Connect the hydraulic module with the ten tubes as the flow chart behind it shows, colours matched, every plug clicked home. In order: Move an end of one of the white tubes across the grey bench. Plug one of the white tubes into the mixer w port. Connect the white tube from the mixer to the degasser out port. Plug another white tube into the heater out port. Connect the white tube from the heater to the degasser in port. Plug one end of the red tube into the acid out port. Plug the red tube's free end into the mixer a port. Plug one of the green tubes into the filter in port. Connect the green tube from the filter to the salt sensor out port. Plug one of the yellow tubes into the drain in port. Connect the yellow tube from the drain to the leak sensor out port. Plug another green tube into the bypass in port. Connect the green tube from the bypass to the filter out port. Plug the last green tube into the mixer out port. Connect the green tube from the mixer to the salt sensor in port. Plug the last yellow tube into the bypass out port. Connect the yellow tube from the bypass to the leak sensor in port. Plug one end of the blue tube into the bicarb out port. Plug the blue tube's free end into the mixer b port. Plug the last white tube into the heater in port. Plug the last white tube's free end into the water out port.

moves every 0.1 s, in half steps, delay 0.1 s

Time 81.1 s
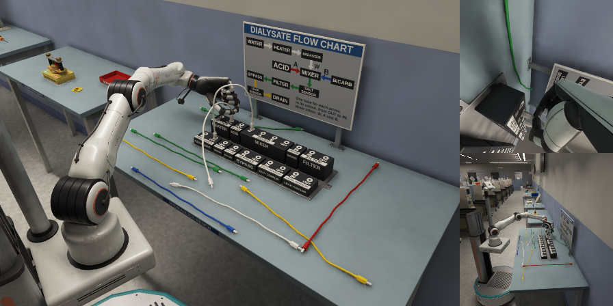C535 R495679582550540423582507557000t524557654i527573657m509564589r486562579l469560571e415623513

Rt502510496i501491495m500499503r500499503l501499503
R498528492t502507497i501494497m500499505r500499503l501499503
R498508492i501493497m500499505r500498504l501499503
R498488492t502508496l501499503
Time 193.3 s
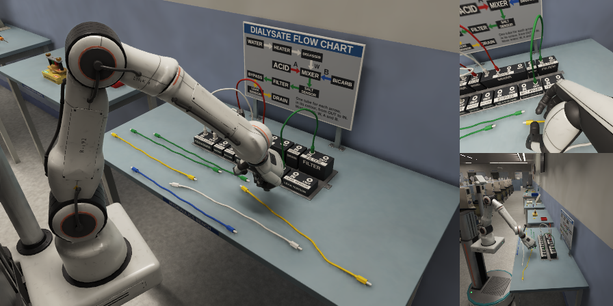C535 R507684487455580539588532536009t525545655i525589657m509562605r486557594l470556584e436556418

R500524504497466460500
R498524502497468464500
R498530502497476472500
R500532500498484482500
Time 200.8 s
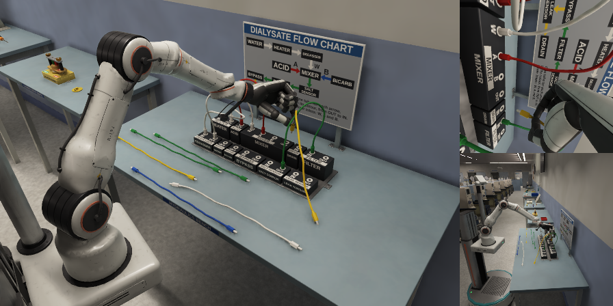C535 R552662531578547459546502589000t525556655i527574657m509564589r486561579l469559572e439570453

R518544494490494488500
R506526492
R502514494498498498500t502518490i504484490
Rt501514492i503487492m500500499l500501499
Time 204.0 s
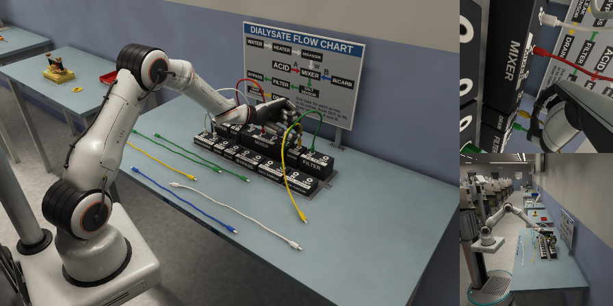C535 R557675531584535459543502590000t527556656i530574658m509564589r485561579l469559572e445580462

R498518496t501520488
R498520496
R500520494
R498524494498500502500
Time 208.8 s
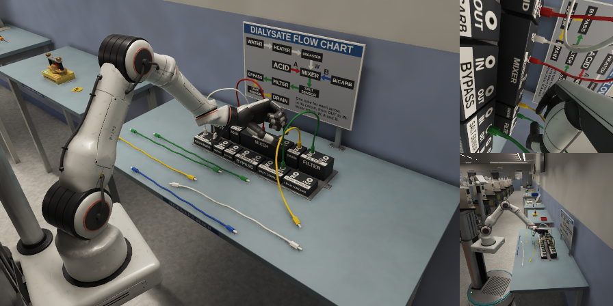C535 R540674524581537455551493586009t525545655i525589657m509562605r486557594l469555585e437573458

R414492438537544481500
R420470428537546479500
R438464424537548481500
R458462423534550483500
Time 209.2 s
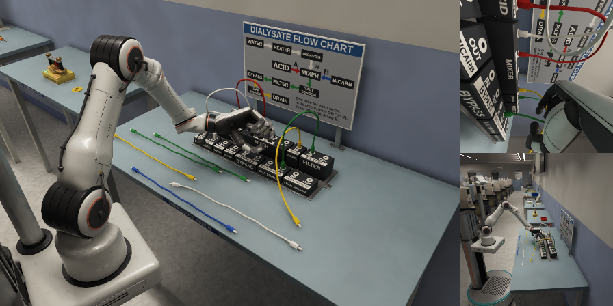C535 R523672511570542443571463560009t525545655i525589657m509562605r486557594l469555585e431574463

R468462423532552483500
R476464425533552481500
R480466427533554481500
R484470430533554481500
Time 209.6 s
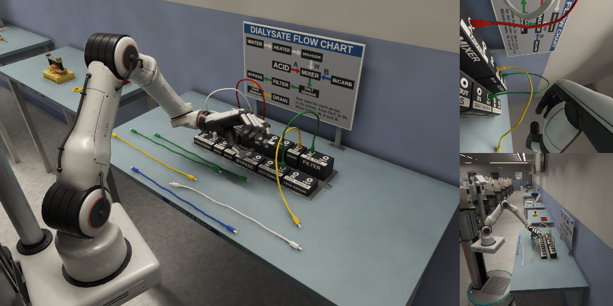C535 R516665494553552433579442519009t525545655i525589657m509562605r486557594l469555585e429573462

R490472434531552481500
R494476436531552481500
R498478438533552481500
R502482442531552481500
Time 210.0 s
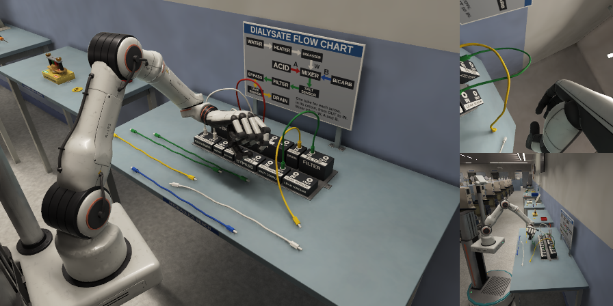C535 R513661481535563431569433474009t525545655i525589657m509562605r486557594l469555585e431572460

R505484446531552481500
R509488450529552481500
R513492454529552481500
R517496458529552481500
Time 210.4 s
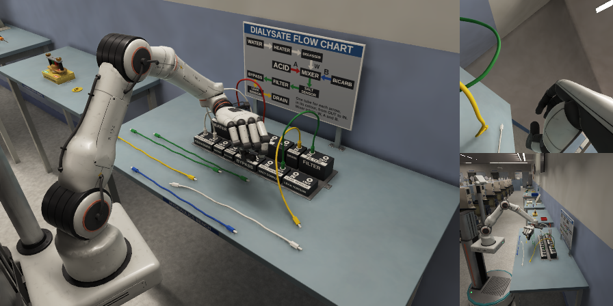C535 R513659470520575437542435436009t525545655i525589657m509562605r486557594l469555585e437572457

R521498463528552483500
R525502467528552483500
R527506469528552483500
R531514471526552483500
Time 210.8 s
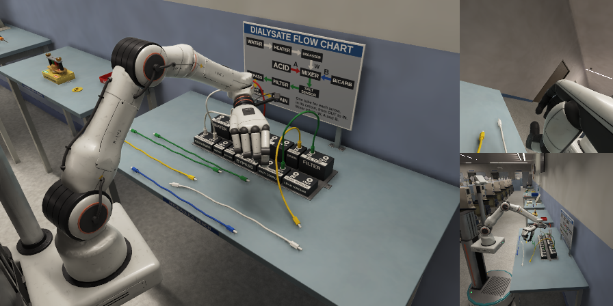C535 R517660464508586450504449414009t525545655i525589657m509562605r486557594l469555585e446574454

R533520475526554485500
R537526479526554485500
R539532481524554485500
R539542481524554487500
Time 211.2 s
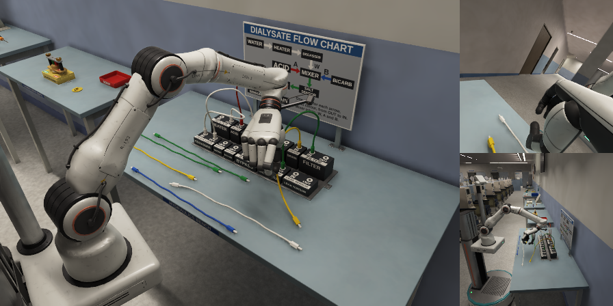C535 R525666460502594465462468413009t525545655i525589657m509562605r486557594l469555585e457579451

R540550483524554487500
R542558487524554485500
R542566489524554485500
R534568495522546487500
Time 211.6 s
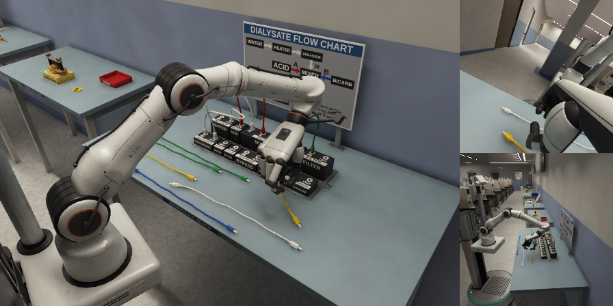C535 R534678458501598481426487434009t525545655i525589657m509562605r486557594l469555585e469587446

R526566501518538488500
R514554504512524490500
R504540504508510494500
R498520504506502496500
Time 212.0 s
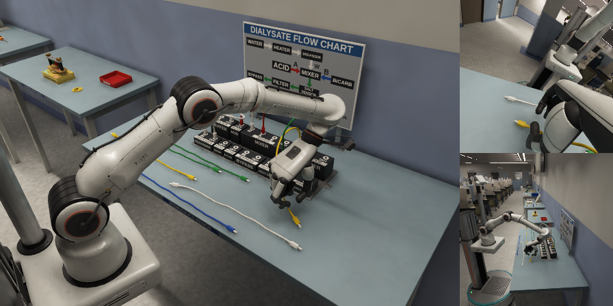C535 R539691459504599490411499454009t525545655i525589657m509562605r486557594l469555585e476594442

hold
hold
hold
hold
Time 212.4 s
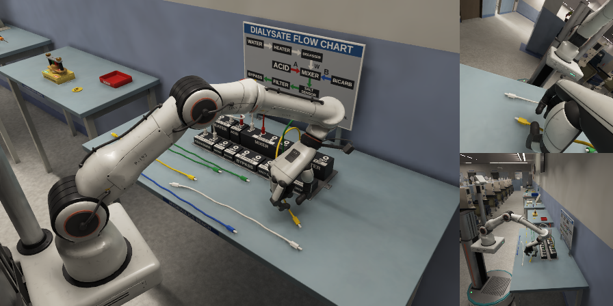C535 R539693459505600492411501454009t525545655i525589657m509562605r486557594l469555585e476594441

hold
hold
R496500500
hold
R498498500
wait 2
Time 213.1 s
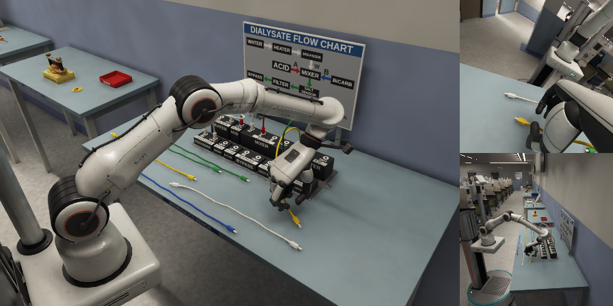C535 R539693460505600492411501454009t525545655i525589657m509562605r486557594l469555585e476594441

R498510500
R496522502498500500500
R496532504
R496532504
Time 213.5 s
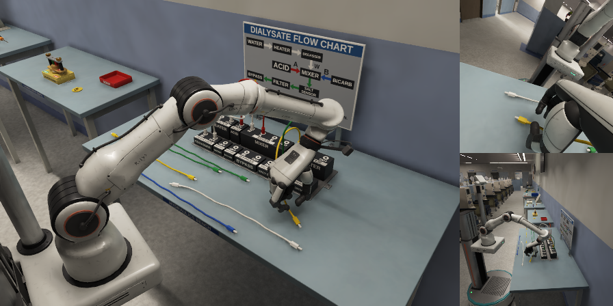C535 R539696460505599491411500454009t525545655i525589657m509562605r486557594l469555585e477595442

R496528504
R496522502
R498514502
R498508500
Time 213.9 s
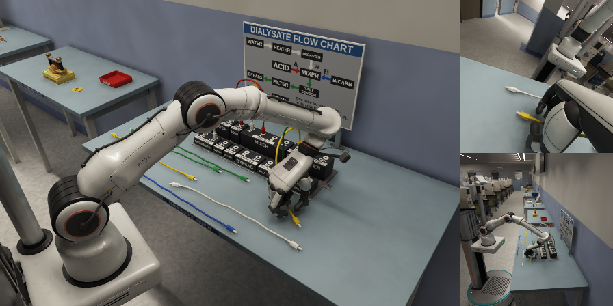C535 R538702461505599490411500454009t525545655i525589657m509562605r486557594l469555585e478598443

hold
hold
hold
R500500498500500502500t500504500i500495500
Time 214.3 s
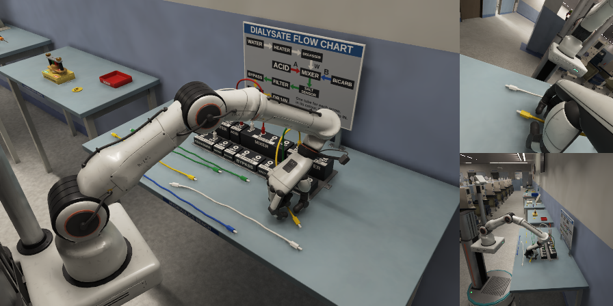C535 R538704461505599491411500454009t525545655i525589657m509562605r486557594l469555585e478599444

R500502498
Rt500504500i501495500
Rt500503500i501495500
Ri501495500
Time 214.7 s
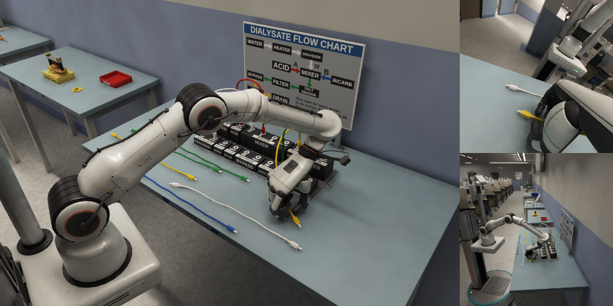C535 R538704461504599491411499454002t525549655i526584657m509562605r486557594l469555585e479600444

Rt500503500i500495500
Rt500503500i500495500
Rt500504500i500495500
Rt500504500i501494500
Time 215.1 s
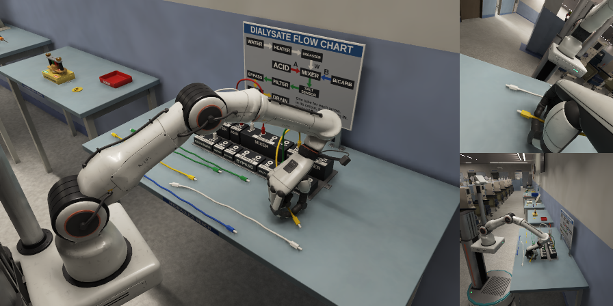C535 R538704461504599491411499454000t525552655i526579657m509562605r486557594l469555585e479600444

Rt500505500i501494499
R498490500t500506499i501493498
R498482500t500505497i501494497r500500499
R498468500t501513493i502487492m500500496r500501496l501501497
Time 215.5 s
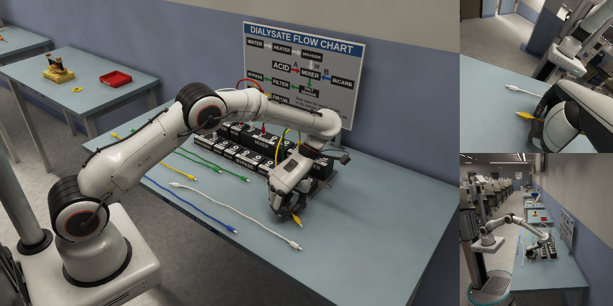C535 R538703461504599491411499454000t525554656i526576659m509562605r486557594l469555585e479599444

R498460498t502519489i504481488r500500496l501501496
R500456498t502520489i504480488m500500495r500500496
R500460498m500500495r500500496l501501496
R498476500i504483489r500500496
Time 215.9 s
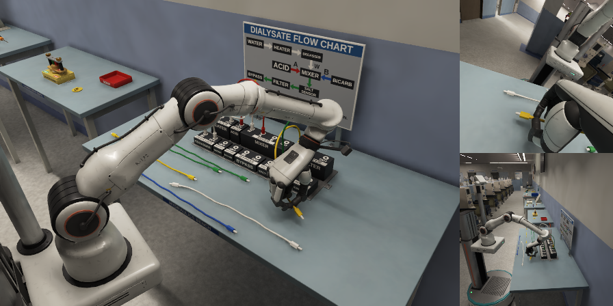C535 R538695461504600491411500454000t525556655i527573657m509562600r486557589l470556581e477596443

Rm500500496r500501496l501501497
R498500498m500500496r500501496l500501497
Rm500500496r500501496l500501497
Rm500500496r499501496l500501497
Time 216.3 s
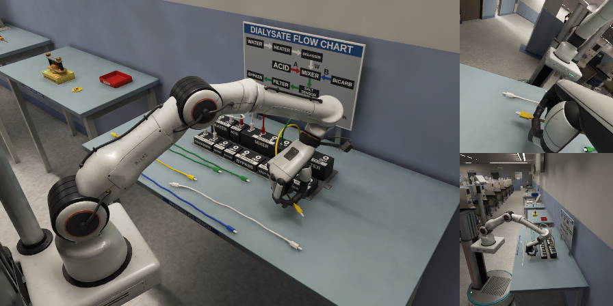C535 R538693461504599491411499454000t525556655i527573657m509562595r486558584l470558576e476595442

R498498500m500501496r499501497l500501497
R502494504504502500500r499502498
R506490510512506502500m500502498r500502498l500501498
R514484518524512505500
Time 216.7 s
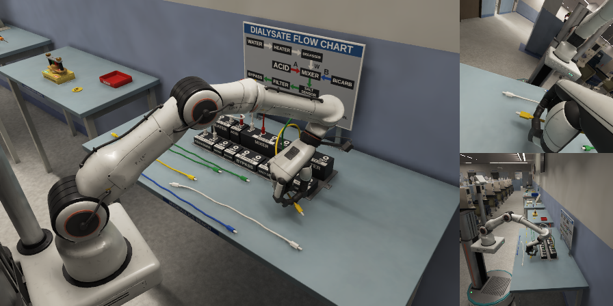C535 R539692462504600493411500455000t525556655i527573657m509563590r486559580l469559573e477595442

R519476527534516507500m500501499r500502499
R525470535542520509500
R531470539548524509500
R535470543554526511500
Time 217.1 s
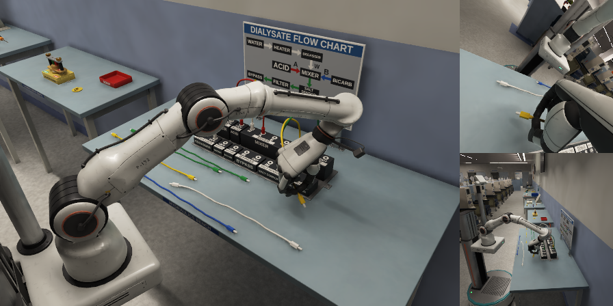C535 R543687470498598518406504468000t525556655i527573657m509564589r486561579l469560572e480597438

R535468541554526511500
R533470541554526509500
R533470541554528509500
R531474537554528509500
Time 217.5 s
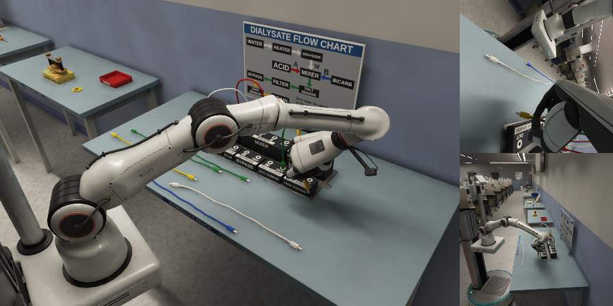C535 R550680482498584554401504489000t525556655i527573657m509564589r486561579l469560572e486602430

R529480531554526507500
R523488531554526507500
R513496534548526505500
R507504534538522503500
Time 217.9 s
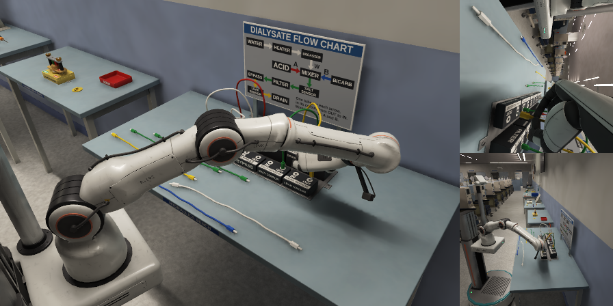C535 R557676491505559581400497508000t525556654i527573656m509564589r486561579l469560572e489606422

R503514530528518501500
R501518522518512500500
R498516510
R496510502
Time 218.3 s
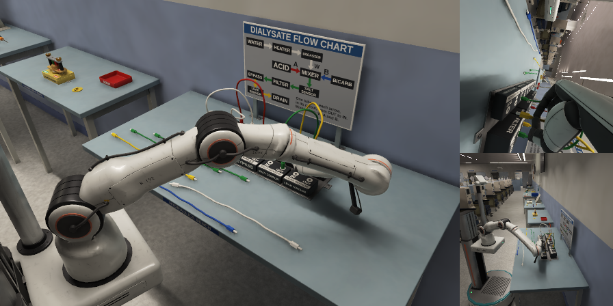C535 R558678497514544589402494518000t525556654i527573656m509564589r486561579l469560572e489606421

R496504500
hold
hold
R496508502498500500500
R496518502496500500500
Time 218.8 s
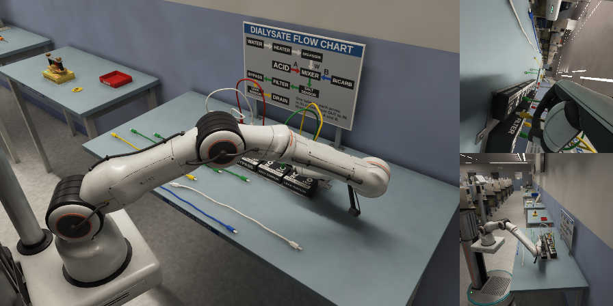C535 R558679497514543589402494518000t525556654i527573656m509564589r486561579l469560572e490606421

R496522502
R496518500
R498514498
R498512498
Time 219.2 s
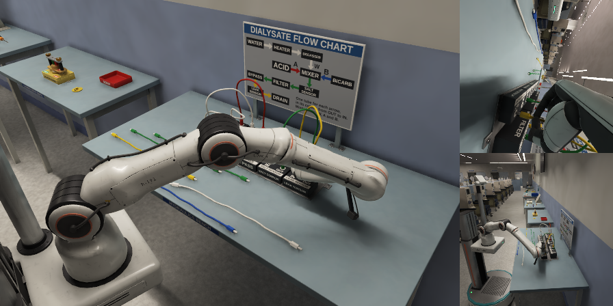C535 R558684498514545588402494518000t525556654i527573656m509564589r486561579l469560572e490608421

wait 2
R498504500
hold
R498502500
R498492500
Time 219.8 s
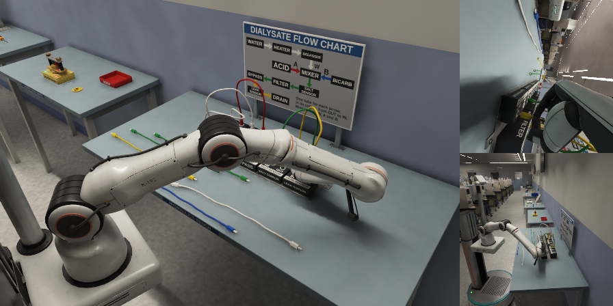C535 R558685498514545588402494519000t525556654i527573656m509564589r486561579l469560572e491609421

R498482500
R496482500
hold
R498496498
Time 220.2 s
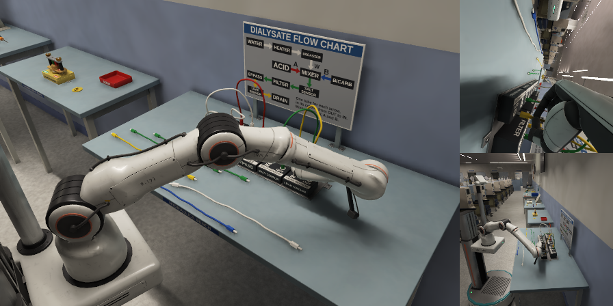C535 R558682498514545588402494519000t525556654i527573656m509564589r486561579l469560572e490607421

hold
hold
R498498500
hold
